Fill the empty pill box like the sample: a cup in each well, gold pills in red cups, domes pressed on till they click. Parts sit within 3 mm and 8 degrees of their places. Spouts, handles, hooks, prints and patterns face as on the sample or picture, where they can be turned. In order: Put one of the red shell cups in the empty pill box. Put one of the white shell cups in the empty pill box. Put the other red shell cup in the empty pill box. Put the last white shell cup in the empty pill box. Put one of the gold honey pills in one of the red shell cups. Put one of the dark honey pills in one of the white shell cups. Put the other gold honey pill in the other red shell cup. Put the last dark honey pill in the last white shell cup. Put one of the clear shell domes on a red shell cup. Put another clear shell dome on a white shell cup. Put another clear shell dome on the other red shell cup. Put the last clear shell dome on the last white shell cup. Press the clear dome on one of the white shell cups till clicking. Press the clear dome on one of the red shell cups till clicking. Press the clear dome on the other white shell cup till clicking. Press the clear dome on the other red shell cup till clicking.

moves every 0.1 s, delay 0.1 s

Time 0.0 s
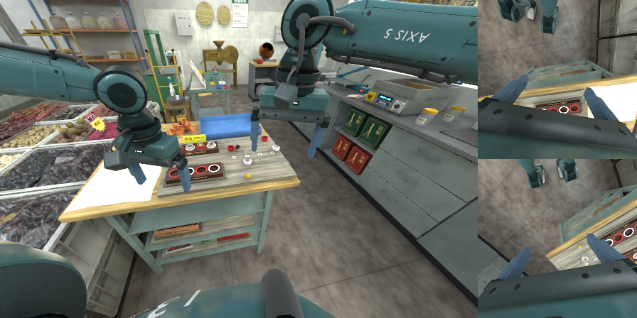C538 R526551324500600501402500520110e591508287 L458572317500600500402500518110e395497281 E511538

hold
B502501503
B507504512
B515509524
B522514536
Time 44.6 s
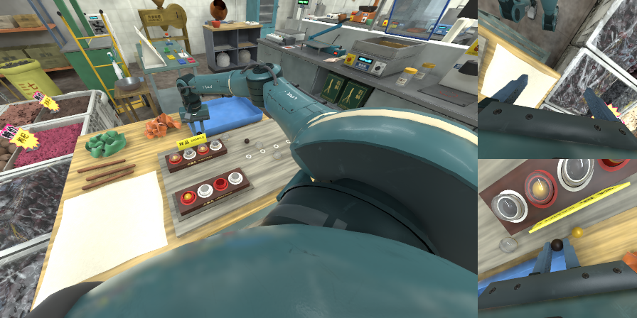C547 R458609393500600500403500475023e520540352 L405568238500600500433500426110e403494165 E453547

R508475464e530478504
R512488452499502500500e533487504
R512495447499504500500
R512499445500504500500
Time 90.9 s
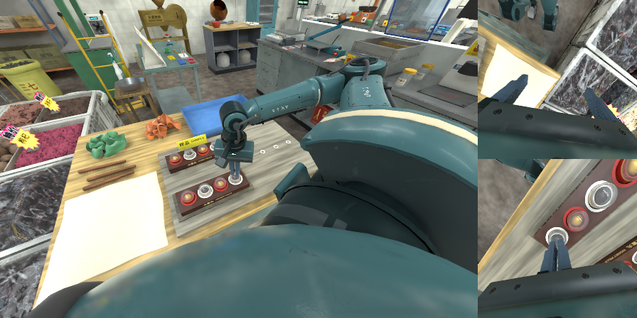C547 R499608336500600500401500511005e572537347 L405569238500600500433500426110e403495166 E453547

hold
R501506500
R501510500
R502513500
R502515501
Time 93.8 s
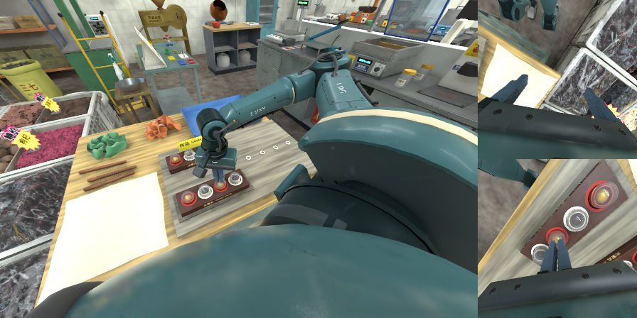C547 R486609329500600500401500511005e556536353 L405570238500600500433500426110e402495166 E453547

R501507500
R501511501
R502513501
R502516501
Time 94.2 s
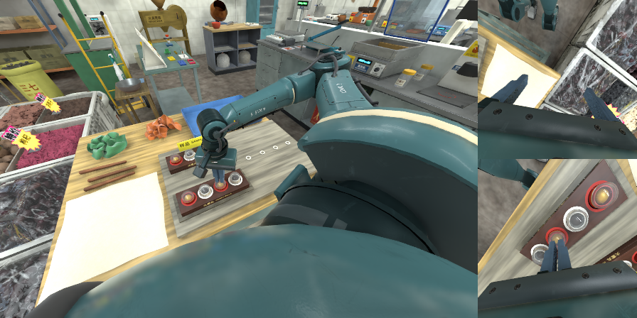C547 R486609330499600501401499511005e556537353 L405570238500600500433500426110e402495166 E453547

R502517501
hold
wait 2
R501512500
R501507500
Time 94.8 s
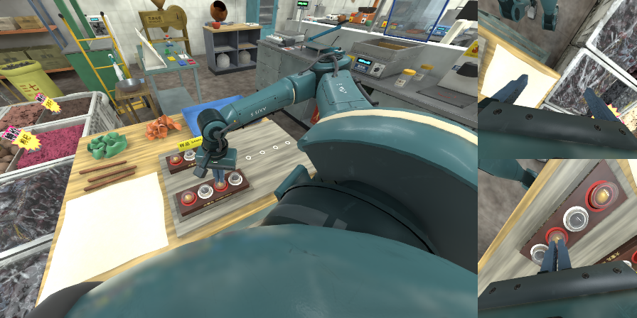C547 R486609330499600501401499511005e556537353 L405570238500600500433500426110e402495166 E453547

R501504500
R500502500
hold
hold
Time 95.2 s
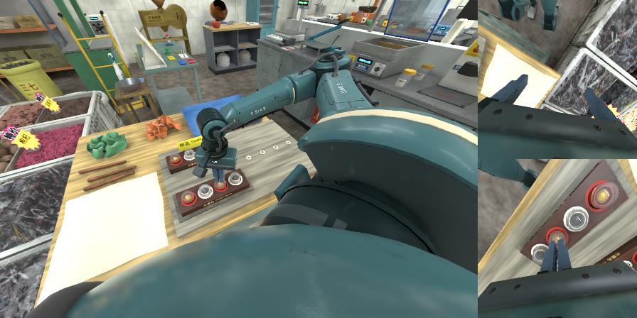C547 R486608329500600500401500511005e556537353 L405570238500600500433500426110e402495166 E453547

hold
R500498500
R497494499
R488492494
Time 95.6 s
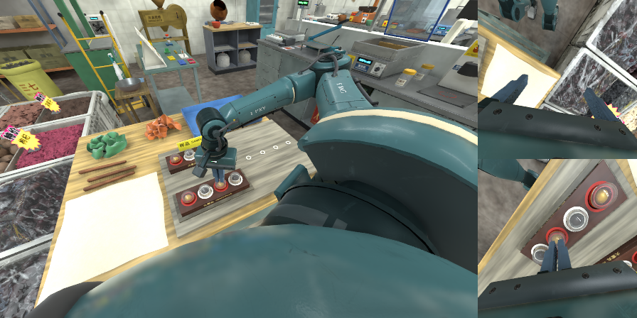C547 R486608329500600500401500511005e556537353 L405570238500600500433500426110e402495166 E453547

R479493489
R474498487
R476502488
R484508492e476499501
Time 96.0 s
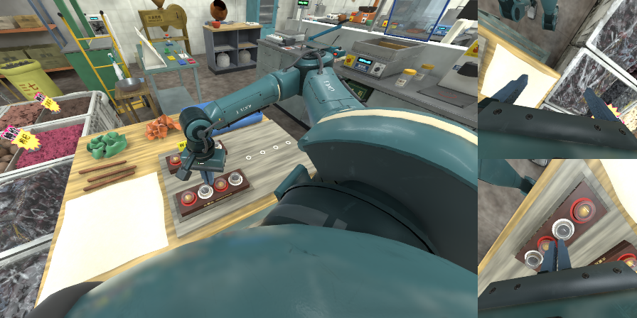C547 R477606324500600500401500511005e546536354 L405570238500600500433500426110e402495166 E453547

R493511496e487501500
R498507499
hold
hold
R501507500
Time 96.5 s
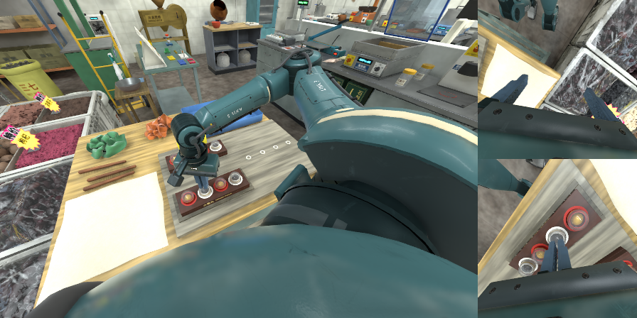C547 R474608323500600500401500511005e540535355 L405569238500600500433500426110e402495166 E453547

R502511500
R502514500
R503516501
R503517501
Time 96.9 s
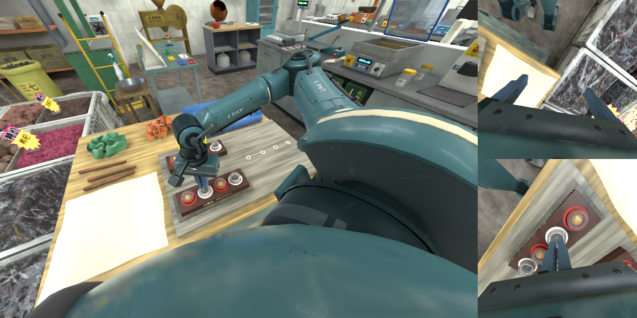C547 R474608323499600501401499511005e540536355 L405569238500600500433500426110e402495166 E453547

R503518500
hold
R503517500
R503513500
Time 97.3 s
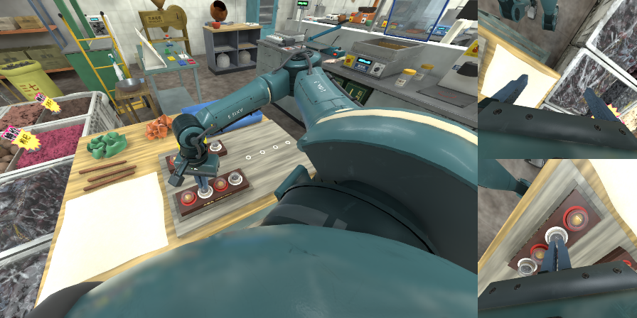C547 R474608324498600501401498511005e540536355 L405569238500600500433500426110e402495166 E453547

R502507500
R501504500
R501502500
hold
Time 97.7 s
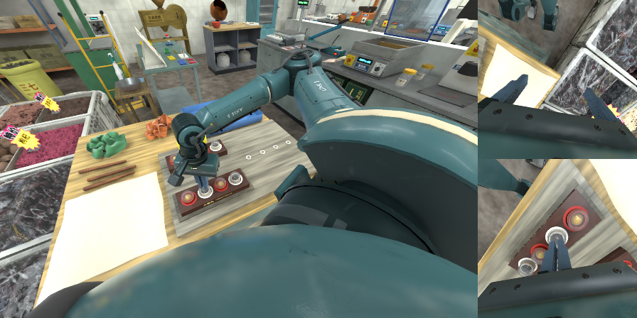C547 R474608323499600500401499511005e540536355 L405569238500600500433500426110e402495166 E453547

hold
hold
R500498499
R498494498
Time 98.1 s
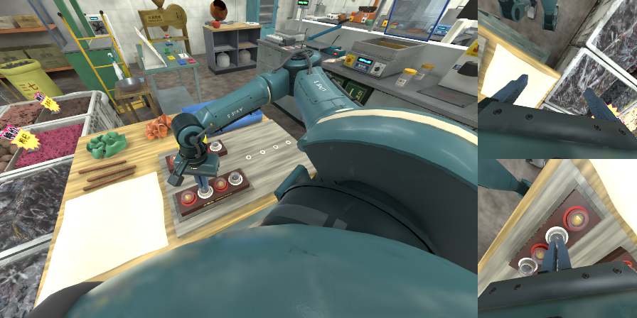C547 R474608323500600500401499511005e540536355 L405569238500600500433500426110e402495166 E453547

R488492494
R478494489
R473498487
R475502487
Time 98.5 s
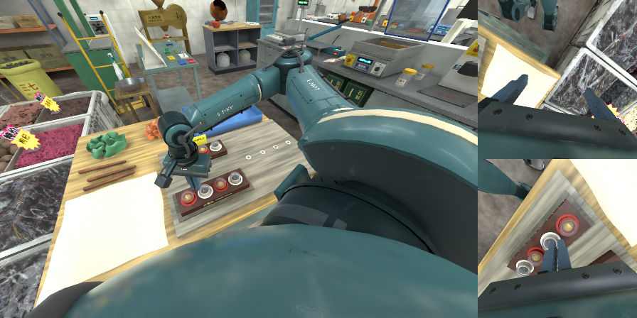C547 R468605319500600500401500511005e534535355 L405569238500600500433500426110e402495166 E453547

R484507491
R493511496
R498509499
hold
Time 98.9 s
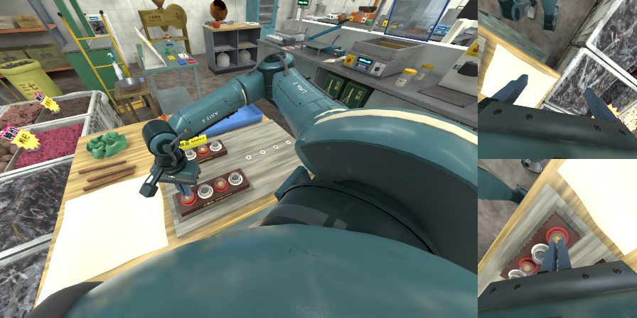C547 R462608316500600500401500511005e525536354 L405569238500600500433500426110e402495166 E453547

hold
R501507501e498499499
R501512501
R502515500
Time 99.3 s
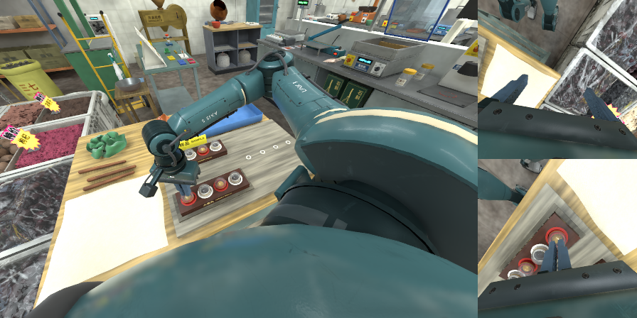C547 R461608317499600500401499511005e524536354 L405569238500600500433500426110e402495166 E453547

R502517501
R502519501
hold
hold
hold
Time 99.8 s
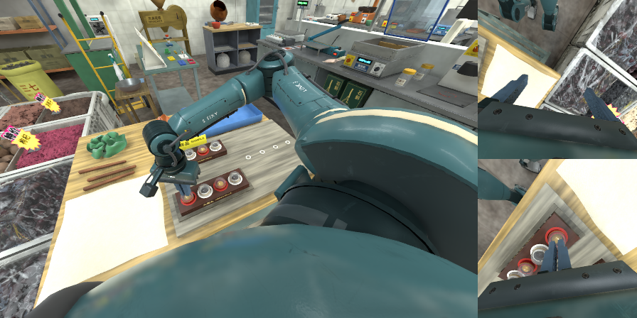C547 R461608317499600501401498511005e524536354 L405569238500600500433500426110e402495166 E453547

R502513500
R502508500
R501505500
R501503500
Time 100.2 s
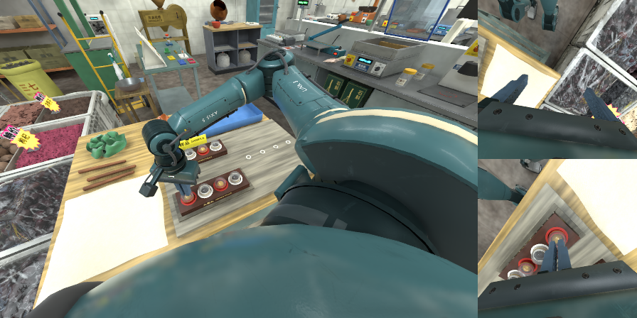C547 R461608316499600500401499511005e524535354 L405569238500600500433500426110e402495166 E453547

R500502500
hold
hold
R501508500
R502514500
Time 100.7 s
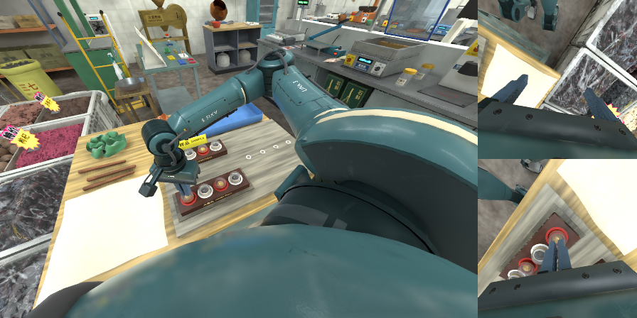C547 R461607316500600500401500511005e524535353 L405569238500600500433500426110e402495166 E453547

R503517500
R503520501
R503522501
hold
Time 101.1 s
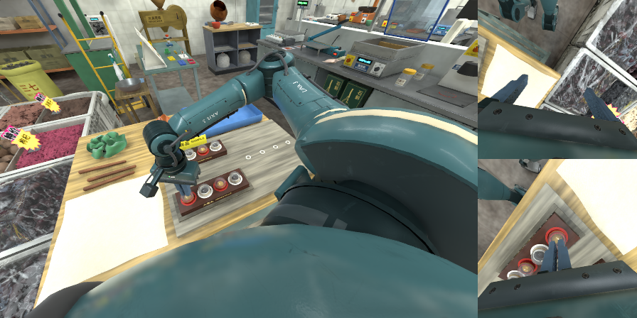C547 R461608317498600501401498511005e524536354 L405569238500600500433500426110e402495166 E453547

R503523501
R503521500
R499501502500500500500
hold
hold
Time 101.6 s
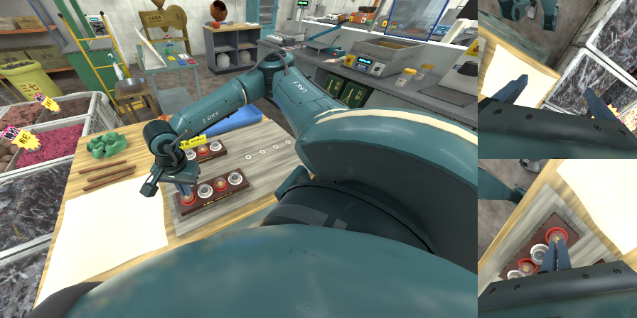C547 R461607317499600501401499511005e525535354 L405569238500600500433500426110e402495166 E453547

R501502499
hold
hold
hold
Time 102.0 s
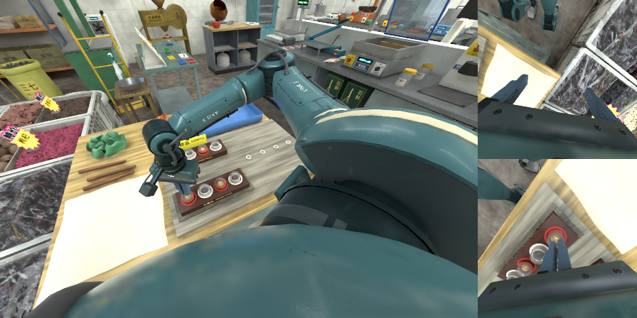C547 R461607317498600501401498511005e525536354 L405569238500600500433500426110e403495166 E453547

R502501499499500499500 L500501500
R503500498499500498500
R502503498
R501505499500500499500
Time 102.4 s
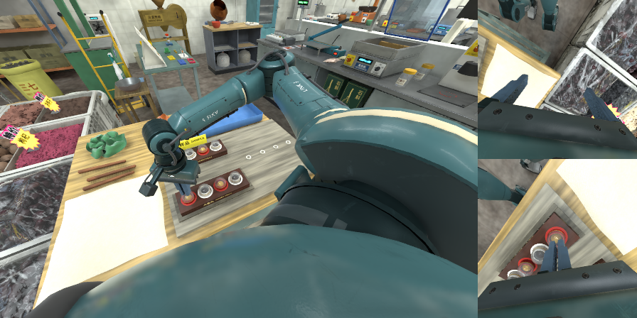C547 R461607316499600500401499511005e525536354 L405569238500600500433500426110e403495166 E453547

R501506500
hold
hold
R502505499
